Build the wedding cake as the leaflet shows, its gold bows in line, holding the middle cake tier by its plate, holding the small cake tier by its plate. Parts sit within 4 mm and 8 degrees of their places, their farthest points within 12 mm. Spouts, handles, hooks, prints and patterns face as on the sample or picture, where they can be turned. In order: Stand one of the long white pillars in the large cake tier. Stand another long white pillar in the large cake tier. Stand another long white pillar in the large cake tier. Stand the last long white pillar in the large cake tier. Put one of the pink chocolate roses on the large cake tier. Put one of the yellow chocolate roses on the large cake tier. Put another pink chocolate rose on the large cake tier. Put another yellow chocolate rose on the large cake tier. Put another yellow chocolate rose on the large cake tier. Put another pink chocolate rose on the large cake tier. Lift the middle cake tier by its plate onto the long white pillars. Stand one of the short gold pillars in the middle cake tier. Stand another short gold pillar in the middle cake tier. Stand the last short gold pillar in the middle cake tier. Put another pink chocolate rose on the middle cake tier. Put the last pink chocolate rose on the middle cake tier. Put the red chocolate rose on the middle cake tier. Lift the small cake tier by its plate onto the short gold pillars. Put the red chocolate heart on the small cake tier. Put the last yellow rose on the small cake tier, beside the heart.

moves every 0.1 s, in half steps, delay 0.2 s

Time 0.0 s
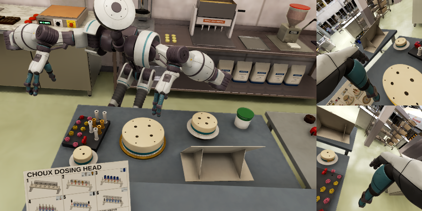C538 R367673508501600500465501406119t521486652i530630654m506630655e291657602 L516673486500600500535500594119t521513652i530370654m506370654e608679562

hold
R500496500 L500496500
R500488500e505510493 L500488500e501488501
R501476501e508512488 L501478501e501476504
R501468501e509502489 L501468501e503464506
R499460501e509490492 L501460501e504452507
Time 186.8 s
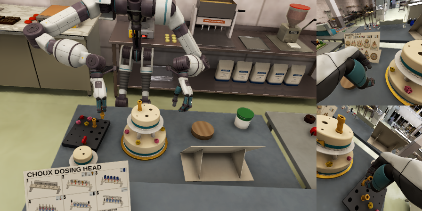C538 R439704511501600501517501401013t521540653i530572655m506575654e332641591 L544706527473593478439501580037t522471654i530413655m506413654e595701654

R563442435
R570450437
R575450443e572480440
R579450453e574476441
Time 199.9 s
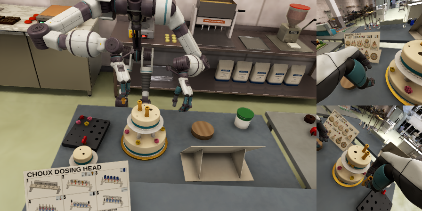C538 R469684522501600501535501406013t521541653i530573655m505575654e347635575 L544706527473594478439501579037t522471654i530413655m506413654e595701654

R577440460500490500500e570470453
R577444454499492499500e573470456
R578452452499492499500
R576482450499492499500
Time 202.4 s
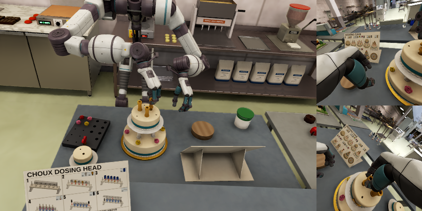C538 R506679503501600501549500413013t521540653i530573655m505575654e381633557 L544706527472593478439501580037t522471654i530413655m506413654e595701654

R497500500t500500499i500501500m500502500
R499494501t500499500i500501500
R500484500t500495500i500505500m500505500
R500476500t500494500i500510499m500507500
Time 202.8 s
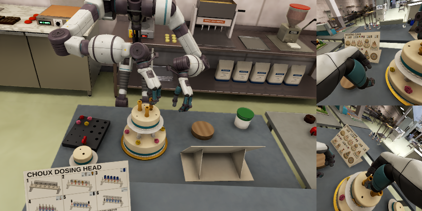C538 R506680503501600501549500413017t521538653i530575655m505576654e381633557 L544706527472593478439501580037t522471654i530413655m506413654e595701654

R501474504t500497500i500507499m500505500
R503476506i500503500
R503486506
R501496501i500499500e500488497
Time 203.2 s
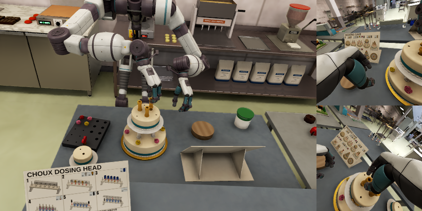C538 R506675503501600501549500413029t521533653i530583654m505583654e381631556 L544706527472593478439501580037t522471654i530413655m506413654e595701654

R500500500e500490497
Re501496499
hold
hold
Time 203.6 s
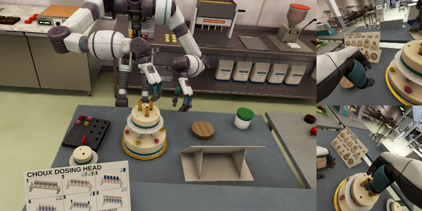C538 R506673504501600501549500413028t521534653i530582655m505583654e381629556 L544706527472593478439501580037t522471654i530413655m506413654e595701654

Rt501504500i500497500m501497500
Rt501505500i500495500m501496500
Rt500505500m500496500
Rt500504500i500495500m500496500
Rt500504500i500495500m500496500
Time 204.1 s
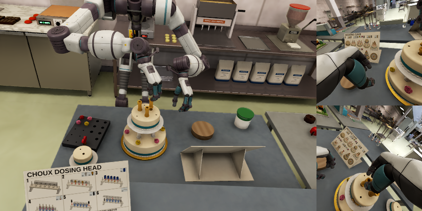C538 R506673504501600501549500413023t521537653i530580655m506580654e381630556 L544706527472593478439501580037t522471654i530413655m506413654e595701654

Rt500504500i500495500m500496500
Rt500504500i500495500m500496500
Rt500504500i500495500m500496500
Rt500504500i500495500m500496500
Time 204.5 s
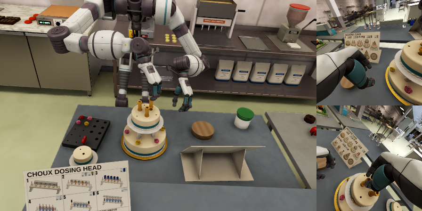C538 R506673504501600501549500413012t522542653i530574655m506575654e381630556 L544706527472593478439501580037t522471654i530413655m506413654e595701654

Rt500504500i500494500m500496500
Rt500504500m500496500
Rt500505500m500496500
R500508500m500496500
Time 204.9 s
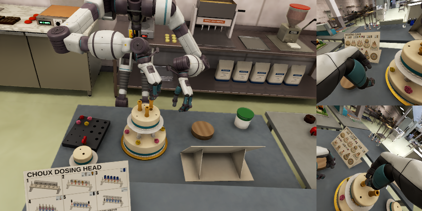C538 R506673504501600501549500413002t522546653i530567655m506570654e381630556 L544706527472593478439501580037t522471654i530413655m506413654e595701654

R499518499t500504499i500496499m500499500
R496528498t501515495i499489496m500496498
R494534500t502518493i499487495m500497499
R496540498t504529487i499478490m500493497
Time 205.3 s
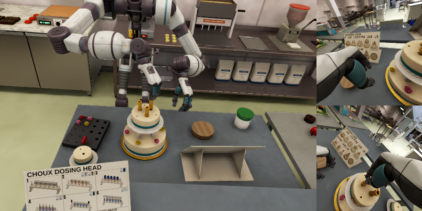C538 R506675504501600501549500413000t522550654i530566655m506564653e381630556 L544706527472593478439501580037t522471654i530413655m506413654e595701654

R497540497t505534483i499474488m501492496
R496536498t505533484
R496534498501500501500m501493497
R496522496
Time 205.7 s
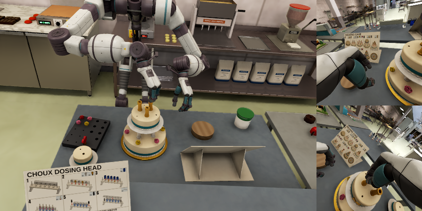C538 R506679504501600500549500413000t521552653i529563655m506562652e380633557 L544705527472593477439501580037t522471654i530413655m506413654e595701654

R497504494m500494498
R499496496e500490497
hold
R499498499
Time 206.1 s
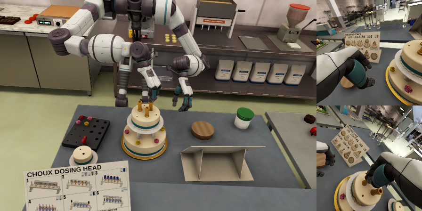C538 R506679504500600501550500413000t519555652i530561654m506562651e381633557 L544706527472593478439501580037t522471654i530413655m506413654e595701654

R500500500
Rt506527487i498481490m501495497
R501494499t506523489i499485492m501497498
R501484499t504505497i499499497m500506501
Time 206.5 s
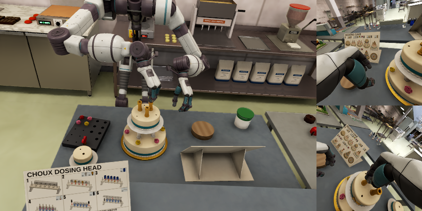C538 R505679504501600501549500413000t519555651i530562654m506562652e380632556 L544705527472593477439501580037t522471654i530413655m506413654e595701654

R499468501t502484501i499514500m500515502
R493456504500498500500t501477503i497522502m500513502
R471458510500496500500i499516501m500514502
R437474519500492500500t500489501i499509500e435482521
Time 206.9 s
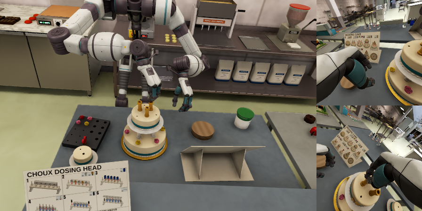C538 R505675503501600501549500413000t520554650i532566653m506569652e380631556 L544706527472593478439501580037t522471654i530413655m506413654e595701654

R412500525500492500500e410494535
R404522528500492500500i499501500e406508545
R407540528503492500500e410518552
R411544527503492500500e414518556
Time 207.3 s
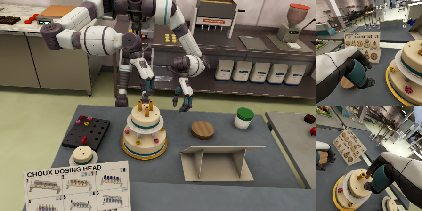C538 R494669507501600500553500415029t521533653i530583654m506582654e369627560 L544706527472593477439501580037t522471654i530413655m506413654e595701654

R412548525501492501500e418518558
R414554527501490501500e422518560
R415554525501490499500e425516563
R415552523500492500500e429510564
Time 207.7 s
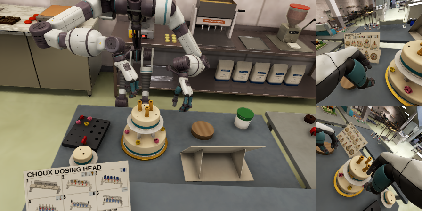C538 R474678513500600500558500419029t521533653i530583655m506583654e350631572 L544706527472593478439501580037t522471654i530413655m506413654e595701654

R415556525501492501500e434510567
R418556526500492500500e437508568
R418558526501492499500e441508569
R418560526503492500500e446504568
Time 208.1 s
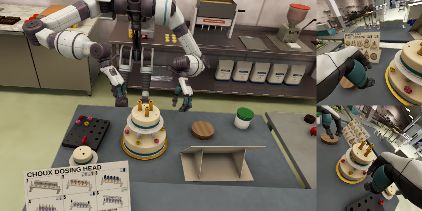C538 R456690518500600500564500423029t521533653i530583654m506583654e334634586 L544705527472593477439501580037t522471654i530413655m506413654e595701654

R418556523500492500500e451498565
R419562524500492500500e456498564
R422564524500492500500
R422562522500492500500
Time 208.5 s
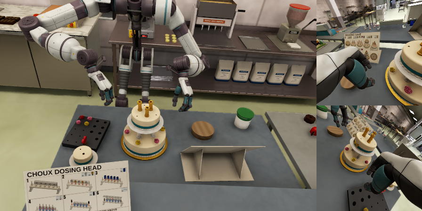C538 R438702524500600500568500427030t521533653i530583654m506583654e322635600 L544705527472593477439501580037t522471654i530413655m506413654e595701654

R424570523503492500500
R428572522501492501500
R442568517500492500500
R463560512500494500500
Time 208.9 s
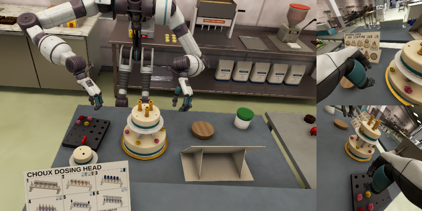C538 R422716529501600501573500431030t521533653i530583654m506583654e314635613 L544706527472593478439501580037t522471654i530413655m506413654e595701654

R480540505500496500500e498502504
R493520501
hold
hold
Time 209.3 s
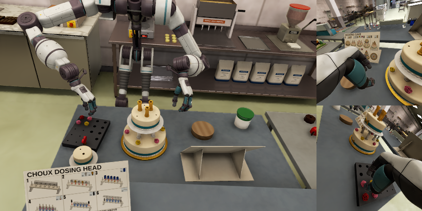C538 R412729532501600500576500435030t521533653i530583654m506583654e312636618 L544706527472593478439501580037t522471654i530413655m506413654e595701654

hold
hold
R500516500
R500534500
R501548501
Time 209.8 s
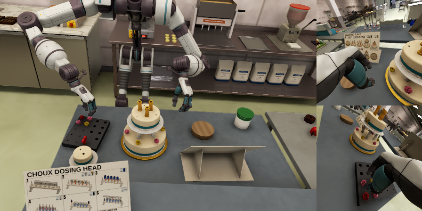C538 R412729532500600501576500435030t521533653i530583654m506583654e312636618 L544706527472593478439501580037t522471654i530413655m506413654e595701654

R500548500
R499542501
R501532501
R500516500
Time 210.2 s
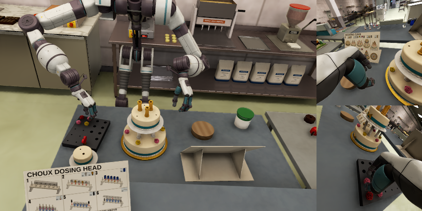C538 R412738532500600501576500435030t521533653i530583654m506583654e314640617 L544706527472593478439501580037t522471654i530413655m506413654e595701654

hold
hold
hold
Rt500502500i500499500m500498500
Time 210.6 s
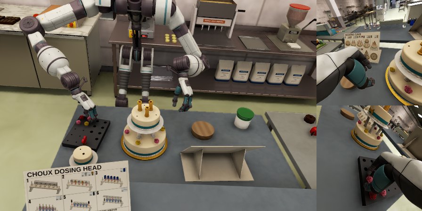C538 R412742532500600501576500435030t521533653i530583654m506583654e315642617 L544706527472593478439501580037t522471654i530413655m506413654e595701654

Rt500505500i500495500m500495500
Rt500505500
Rt500504500i500495500m500495500
Rt500504500i500495500m500495500
Rt500499500i500495500m499500500
R500502500t500501500i500499500m500499500
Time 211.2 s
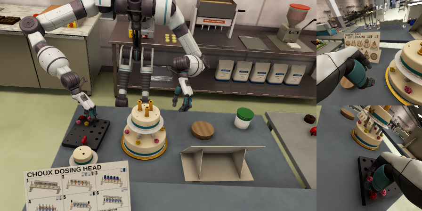C538 R412742532500600501576500435020t521537653i530578655m506578655e314642617 L544706527472593478439501580037t522471654i530413655m506413654e595701654

R500502500t500506498i500498499m500498499
Rt501509498i500497499
Rt501507498i500497499
R500496500t500507499i500496499
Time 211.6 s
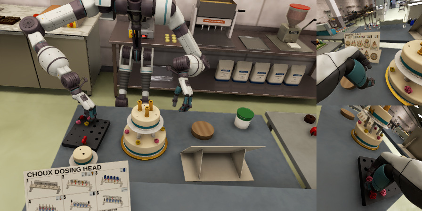C538 R412742532500600501576500435018t521537653i530576655m506576655e314642617 L544706527472593478439501580037t522471654i530413655m506413654e595701654

R501476499
R506454495
R528436483500504500500m500497499e502484485
R552430472500508500500e515490465
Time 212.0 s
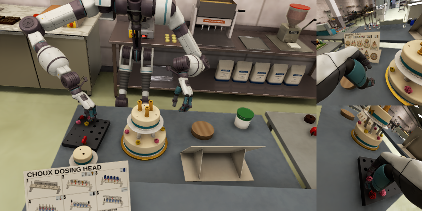C538 R412740532500600501576500435017t522539653i530576655m506576655e314641617 L544706527472593478439501580037t522471654i530413655m506413654e595701654

R567430461500510500500e525498450
R570434458500510500500e531502445
R573438458500510500500
R572436457500510500500
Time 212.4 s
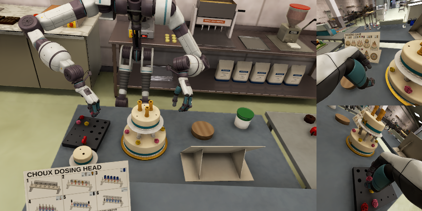C538 R422726526501600500573500431017t521539653i530576655m506576655e317639611 L544706527473593477439501579037t522471654i530413655m506413654e595701654

R573438458500510500500
R573440458500510500500
R574442457500510500500e551494435
R573440456499508501500e554488435
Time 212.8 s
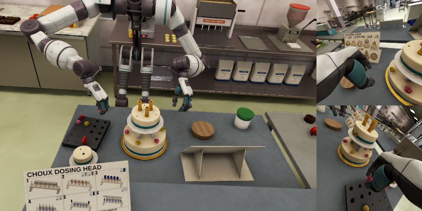C538 R437713517501600501567500426017t521539653i530576655m506576655e325640599 L544706527473594478439501579037t522471654i530413655m506413654e595701654

R574440457499508501500e558490436
R576442459500510500500e560490438
R574444457499510499500e563488438
R574444457497510500500e567486440
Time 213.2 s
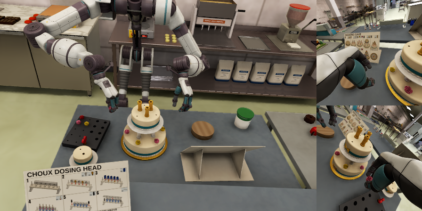C538 R453700508500600501562501422017t521539653i530576655m506576655e337638585 L544706527473594478439501579037t522471654i530413655m506413654e595701654

R576446456499510501500e572484443
R579446456500510500500e578482443
R580452455500510500500e581482446
R579466456499508501500t501508498i500495498e579486450
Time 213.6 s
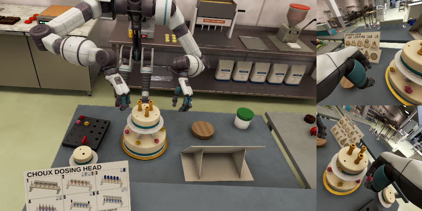C538 R469688498500600501556501417017t521539653i530576655m506576655e351635572 L544706527473594478439501579037t522471654i530413655m506413654e595701654

R563484462497508500500t501507498e567492464
R544508474t501508497
R520510487t501509497i500494498
Rt501508498i499495499
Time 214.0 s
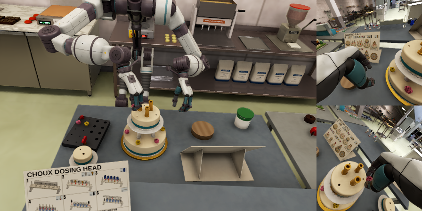C538 R486681489500600501551501414017t522539653i530576654m506576655e368632561 L544706527473594478439501579037t522471654i530413655m506413654e595701654

R499500501499502499500t501506499i499496499
R499500501
hold
R500504500t500506498
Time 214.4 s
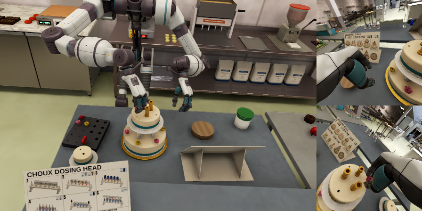C538 R488682488501600501549500413017t522539653i530576655m506576655e371633560 L544706527473593478439501580037t522471654i530413655m506413654e595701654

R500516500
R500530500
R500532500
R500524500
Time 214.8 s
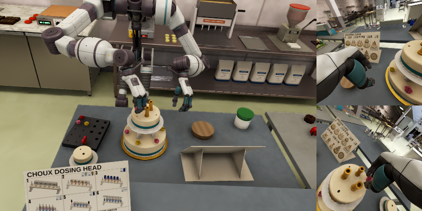C538 R488683488501600500549500413017t522539653i529576654m506576655e371634561 L544706527472593478439501580037t522471654i530413655m506413654e595701654

R501514499
R500510500
R500510500t500507499i500495499
Rt500508498
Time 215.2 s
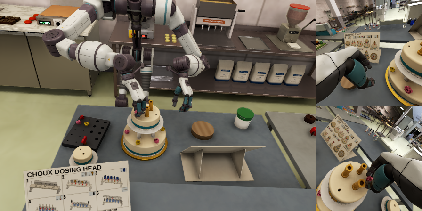C538 R488688487501600500549500413017t522539653i529576654m506576654e371637561 L544706527472593478439501580037t522471654i530413655m506413654e595701654

Rt500510498i500494498
hold
R499506501t501511497i500493497m501496498
R499512501t501515496i500490497m501495498
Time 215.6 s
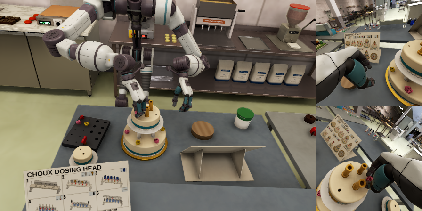C538 R488689487501600500549500413016t522539653i530576654m506576654e371637561 L544706527472593478439501580037t522471654i530413655m506413654e595701654

R500518500t501516495
R500522500m500495498
R500524500
R499524499
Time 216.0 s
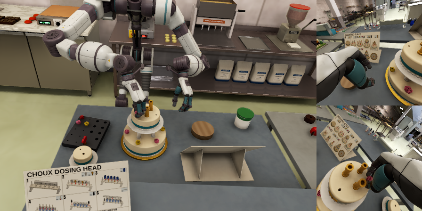C538 R488690488501600500549500413016t522539653i530575654m506576654e371638562 L544706527472593478439501580037t522471654i530413655m506413654e595701654

R499522499
hold
hold
hold
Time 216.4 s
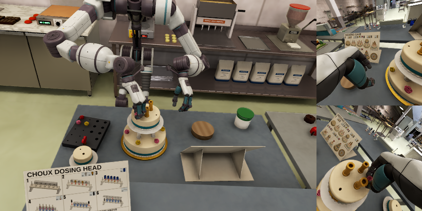C538 R488692488501600500549500413015t522540652i530576654m506576654e372639562 L544705527472593477439501580037t522471654i530413655m506413654e595701654

R499514501501500501500t501512497i500492498m500496499e499496499
R499510501t500504499i500497499m500499499
R499508499t500499500i500501500m500501500
hold
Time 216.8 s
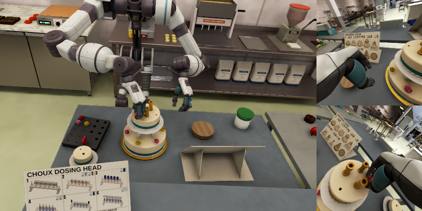C538 R488692488501600500549500413016t522540652i530576654m506576654e372639562 L544706527472593478439501580037t522471654i530413655m506413654e595701654

R499506501t500499500i500501500m500501500
R499500501i500502500m500501500
R497480500500502500500t500497500i500503500m500503500
R490460504500506500500t500496500i500504500m500504500
R458462516500518500500
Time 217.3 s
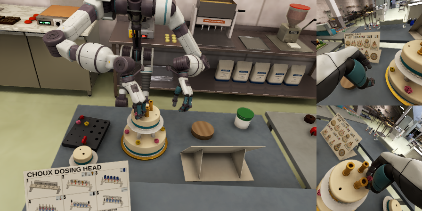C538 R488692488501600501549500413019t522538653i530577654m506578654e371638561 L544706527472593478439501580037t522471654i530413655m506413654e595701654

R423484529500528500500i500503500m500503500e441492527
R405508535500532500500e429502537
R403524536501532501500e433512542
R406536536501534501500e438518545
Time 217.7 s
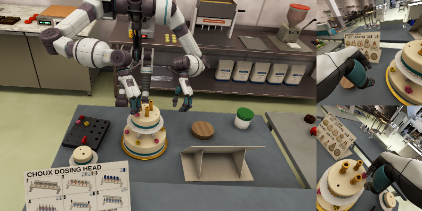C538 R480686491501600500538500408027t522534653i530582654m506582654e364636564 L544706527472593478439501580037t522471654i530413655m506413654e595701654

R409536534501534501500t500499500e441518545
R409538534501534501500e445518547
R409542534501534501500e447518548
R409542534501534501500e449516548
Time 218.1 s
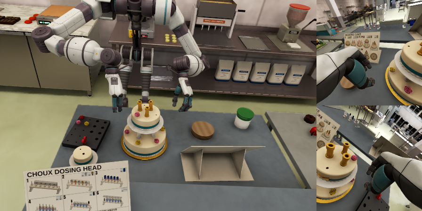C538 R459691498501600500514500401028t522534652i530583654m506583654e350639574 L544705527472593477439501580037t522471654i530413655m506413654e595701654

R409546534501534501500e452516549
R411544532501534501500e455516552
R411544532501532501500e458514552
R412548534501532501500e459512550
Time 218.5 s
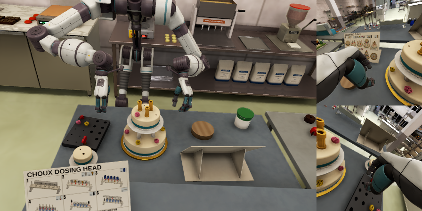C538 R440700506501600500489501401029t521533652i530583654m506583654e339643585 L544706527472593478439501580037t522471654i530413655m506413654e595701654

R412552534501534501500e464514549
R415548531500534500500e468512548
R416552530501534501500e469512547
R418560531500532503500e477514543
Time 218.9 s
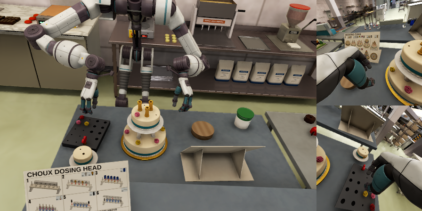C538 R420710513501600501465501406029t521533652i530583654m506583654e329646596 L544706527472593478439501580037t522471654i530413655m506413654e595701654

R426562529500532503500e481516539
R445560520501528501500e493520525
R467552511501520501500e501520513
R486532505500510500500e503512503
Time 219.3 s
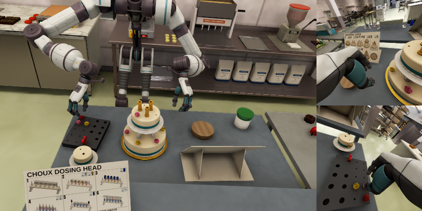C538 R403722519501600500443500418029t521533652i530583654m506583654e324649606 L544706527472593478439501580037t522471654i530413655m506413654e595701654

R497510503500504500500
hold
R500498500
hold
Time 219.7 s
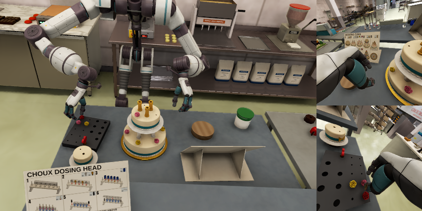C538 R398730521501600501435501424029t521533652i530583654m506583654e324651608 L544706527472593478439501580037t522471654i530413655m506413654e595701654

hold
R501516499
R501534499
R501548501
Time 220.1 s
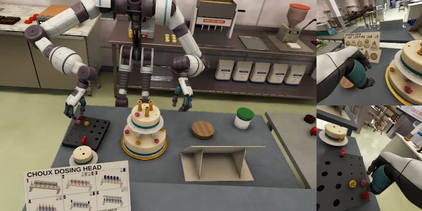C538 R398730521501600501435501424029t521533652i530583654m506583654e324651607 L544706527472593478439501580037t522471654i530413655m506413654e595701654

R499550501
R500544500
R500532500
R501516501
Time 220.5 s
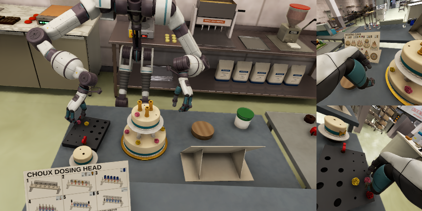C538 R398739521500600501435501424029t521533652i530583654m506583654e326655608 L544706527472593478439501580037t522471654i530413655m506413654e595701654

R500504500
hold
hold
Rt500501500i499498500m500497500
Rt500503500i499496500m500496500
